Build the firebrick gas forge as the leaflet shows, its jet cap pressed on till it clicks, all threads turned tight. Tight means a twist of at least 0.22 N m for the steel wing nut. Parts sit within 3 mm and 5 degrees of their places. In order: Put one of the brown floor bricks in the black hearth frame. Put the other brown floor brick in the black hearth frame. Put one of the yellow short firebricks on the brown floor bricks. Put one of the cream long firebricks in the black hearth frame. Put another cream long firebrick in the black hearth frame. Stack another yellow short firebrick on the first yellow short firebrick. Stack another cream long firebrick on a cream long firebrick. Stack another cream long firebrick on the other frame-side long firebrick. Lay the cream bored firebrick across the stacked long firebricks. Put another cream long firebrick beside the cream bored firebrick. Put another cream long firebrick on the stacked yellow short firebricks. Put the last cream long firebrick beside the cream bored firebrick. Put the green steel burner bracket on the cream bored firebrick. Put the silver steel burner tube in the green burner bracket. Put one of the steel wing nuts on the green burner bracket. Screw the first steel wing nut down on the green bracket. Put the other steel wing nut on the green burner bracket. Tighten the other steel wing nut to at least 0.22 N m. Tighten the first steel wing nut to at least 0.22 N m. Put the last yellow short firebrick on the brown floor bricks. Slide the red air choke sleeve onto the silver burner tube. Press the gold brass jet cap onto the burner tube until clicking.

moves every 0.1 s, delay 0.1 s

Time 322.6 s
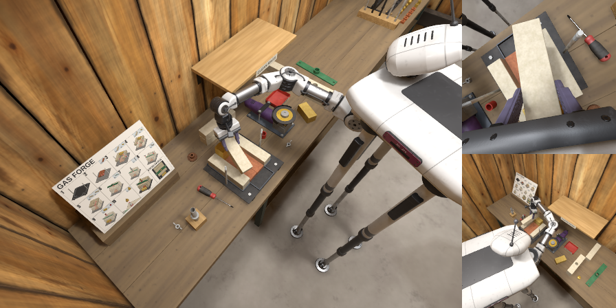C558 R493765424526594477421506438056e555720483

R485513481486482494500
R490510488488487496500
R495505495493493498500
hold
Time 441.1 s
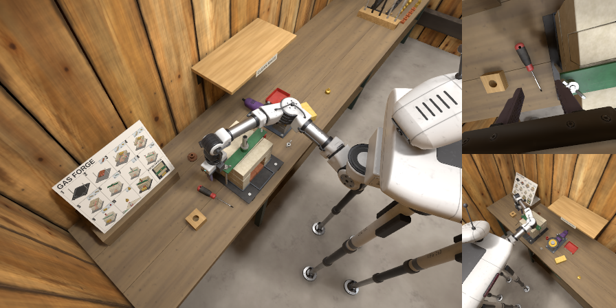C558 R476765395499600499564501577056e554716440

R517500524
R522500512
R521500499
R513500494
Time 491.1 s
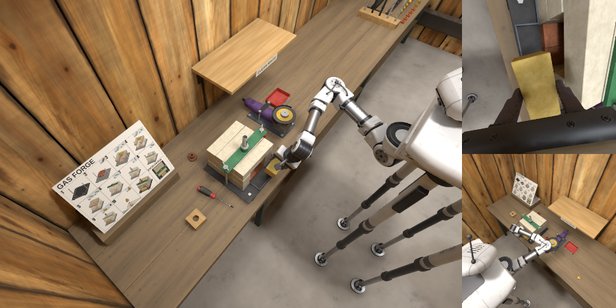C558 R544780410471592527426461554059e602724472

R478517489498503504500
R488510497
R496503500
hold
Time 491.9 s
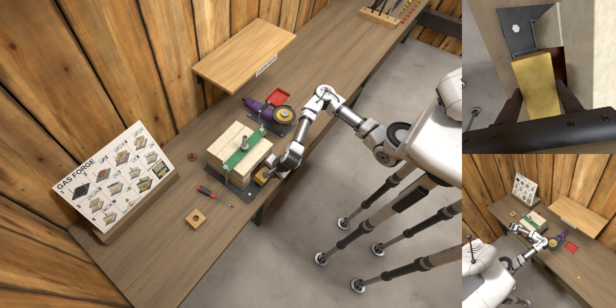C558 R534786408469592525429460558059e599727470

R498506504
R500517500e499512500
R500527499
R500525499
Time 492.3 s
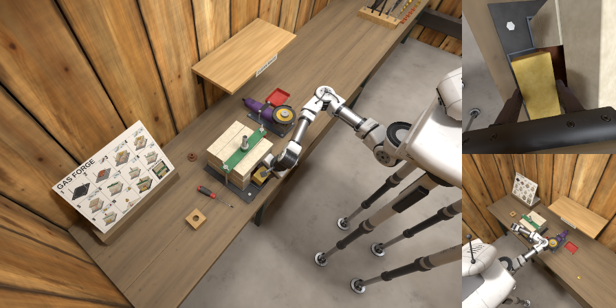C558 R534793409469592525429460558059e599732471

R501515499
R501507500
R501507501
hold
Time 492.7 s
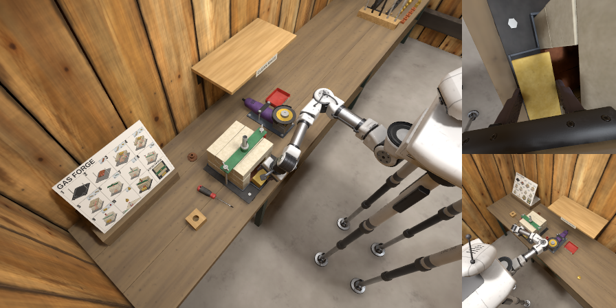C558 R533796409468591526429459558058e599733470

hold
R501501500
R501496500499500501500
R500493499496498503500
R500492499494497505500
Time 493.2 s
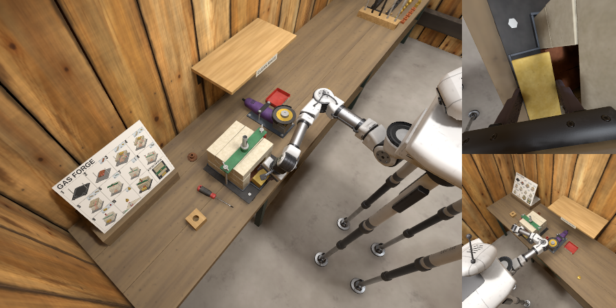C558 R534795409467591524430460558058e601733472

R500495499495498504500
R500498499498499502500
hold
hold
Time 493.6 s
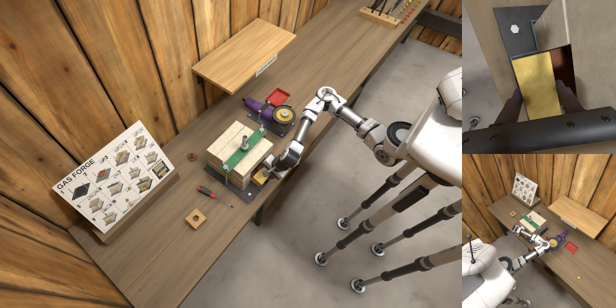C558 R533794408463591518430460559058e603734474

R501502500
R501505500
R500507500
R500507500
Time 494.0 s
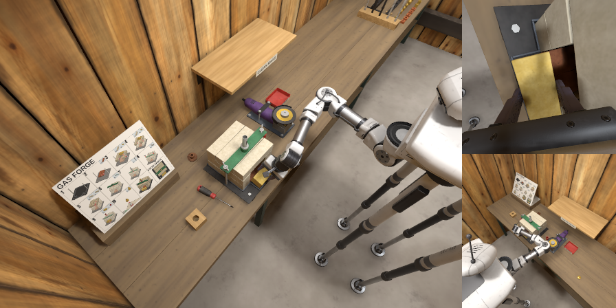C558 R534795408463591518430460559058e603735474

R500504500
hold
hold
R500500500500500500518
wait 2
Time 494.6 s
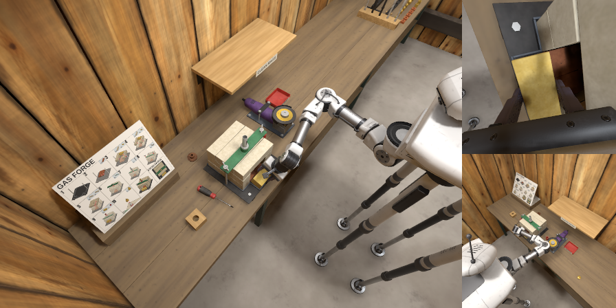C558 R534797408463591518430460559058e603735474

hold
hold
hold
R503491498
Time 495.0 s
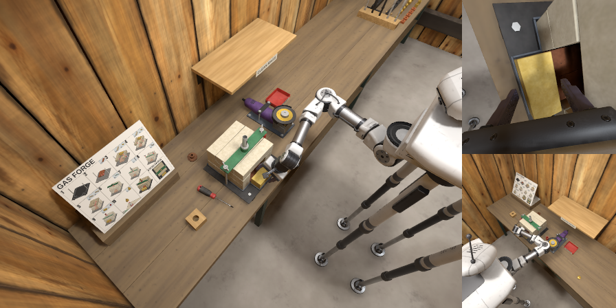C558 R534797409463591518430460559076e603735474

R507476495
R512466494500501499500
R518465497499502498500
R523466505498503496480
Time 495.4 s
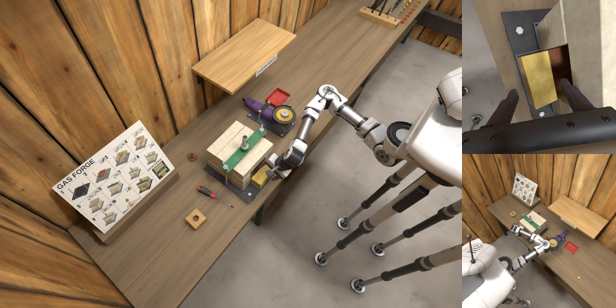C558 R539785407464592518430461560076e604729475

R527466515497504495500e522487513
R529468525497504495500e532489518
R527472533497504495500e537493519
R523477540498504494500e539497519
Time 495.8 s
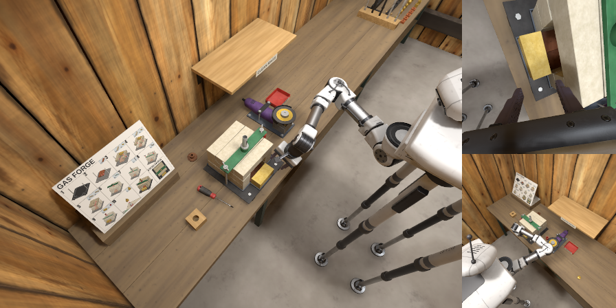C558 R550771416471594516431468565056e617724482

R518484545497503493500e540501517
R512492548497502493500
R506500550496501494500
R500508550496500494500
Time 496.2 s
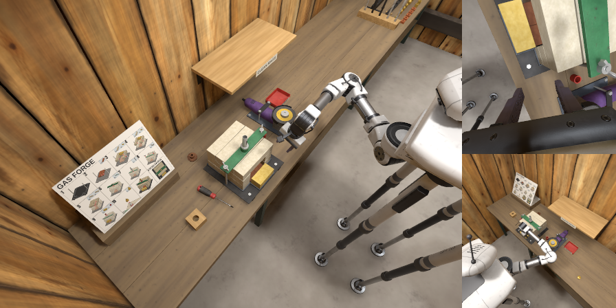C558 R556767436481597512431478569056e633726488

R495515548496500493500
R490519546497499493500
R486521544497498494500
R482521542497498495500
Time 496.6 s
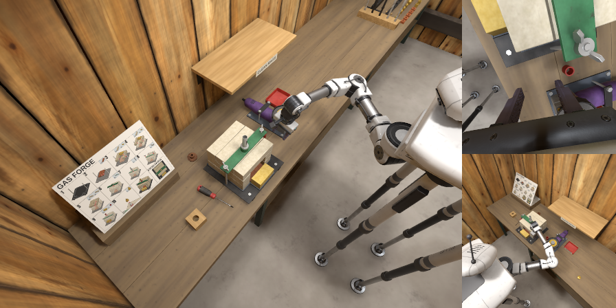C558 R552774456491599506428489568056e638731490

R479522540497498495500
R478523538498497495500
R478522534498497496500e481511495
R481521527499497497500
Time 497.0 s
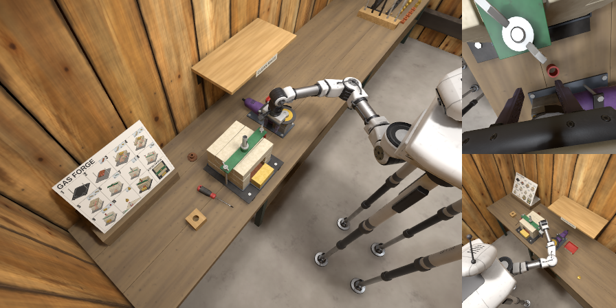C558 R543784473498600501425498566056e632735488

R486520519499497498500
R491515511
R496507504
R499501501500500500500
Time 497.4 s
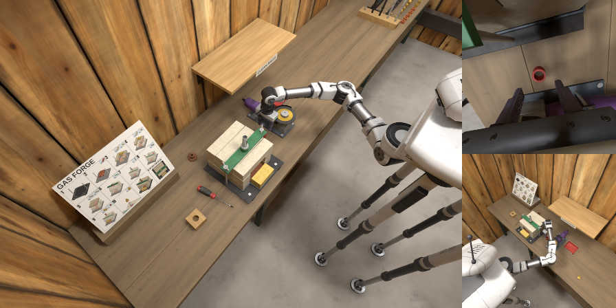C558 R539790478500600500423500564056e628738487

hold
hold
R500512499
R499525498
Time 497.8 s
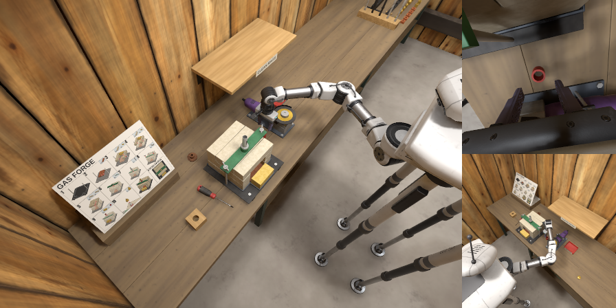C558 R539791478500600500423500564056e628738487

R500533498501500500500
R500534498
R500528499
R500520500
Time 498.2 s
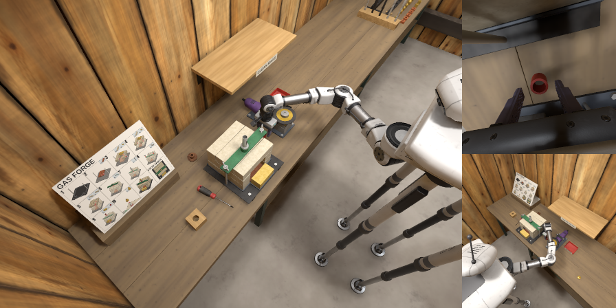C558 R538805477500600501423500564056e628745486

R500511500
hold
hold
R500500500500500500463
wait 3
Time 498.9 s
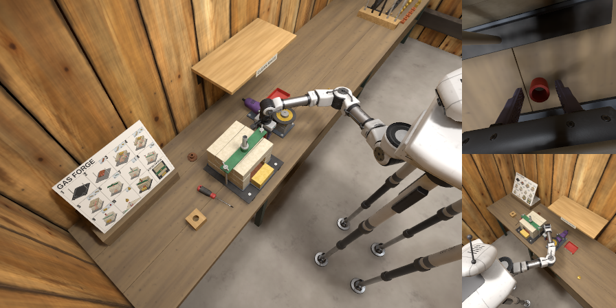C558 R538808477500600501423500564056e628746486

hold
hold
hold
hold
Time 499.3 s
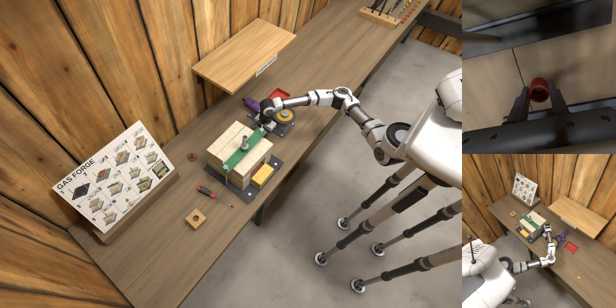C558 R538808477500600501423500564032e628746486

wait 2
R500491500
R500482500
R500470501498501501500
R500461502496502501500
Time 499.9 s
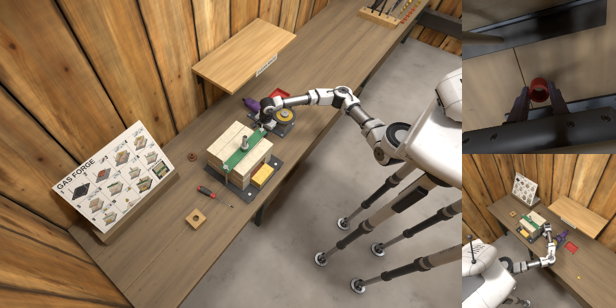C558 R538803477500600500423500564032e628743487

R499452502495502502500e502483502
R498448501495502502500e500482501
R496447498496502502500e497479500
R493447495497501502500
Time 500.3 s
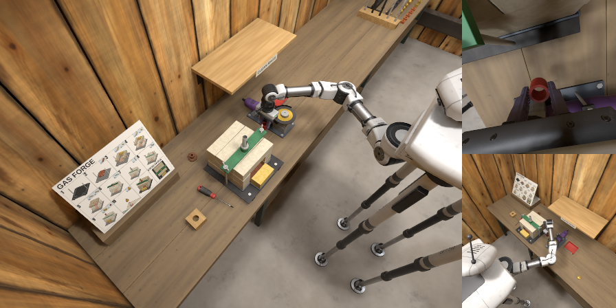C558 R538782478497600493425502566032e629734487

R489448491498501501500
R487450487498501501500
R485453480e483470490
R484456475e484466488
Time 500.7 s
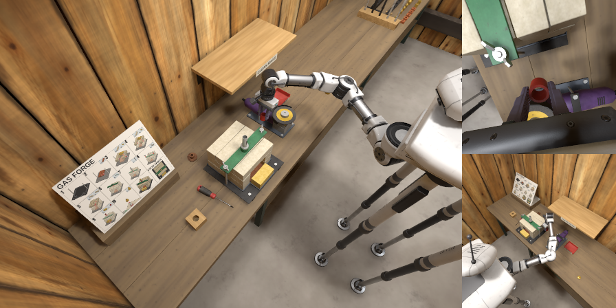C558 R533760473495599490426503567032e623723484

R483460470e479468485
R481466465501499500500
R479472461502499499500
R478475459503499499500
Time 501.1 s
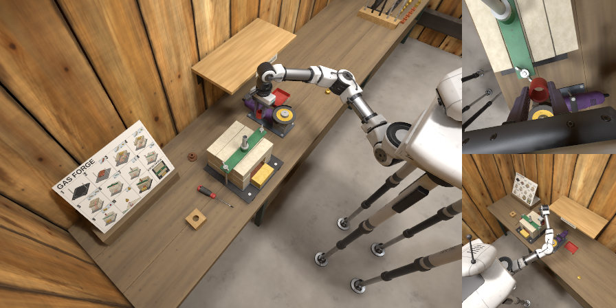C558 R526744459495599491425502566032e612711477

R478479457503498498500
R478482456503498498500
R478485458504499498500
R479487462504499499500
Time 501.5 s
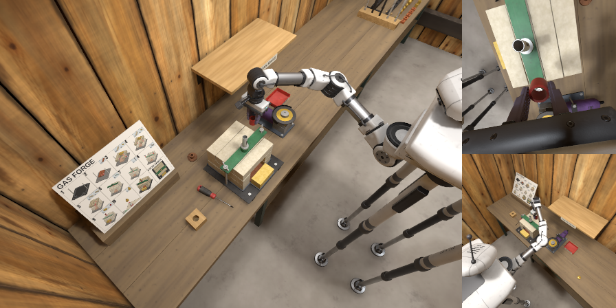C558 R516736441498600495424502565032e599705464

R483488469503499499500
R488490477502499499500
R494494488
hold
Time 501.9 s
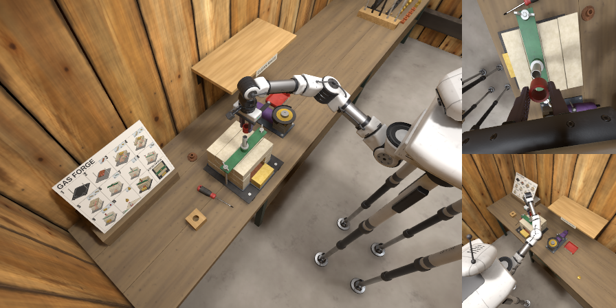C558 R510731428500600500423500564032e591701454

R500499501500500500500
hold
R500500500
hold
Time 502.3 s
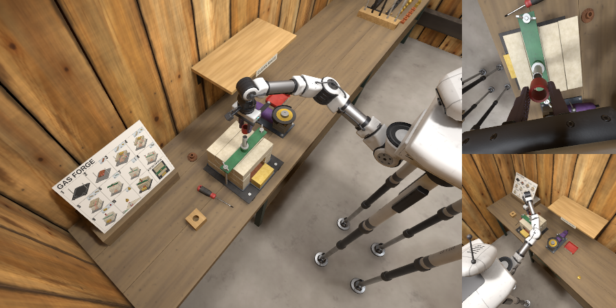C558 R510731428500600500423500564032e591701454

hold
R500506498
R500513496
R500519497
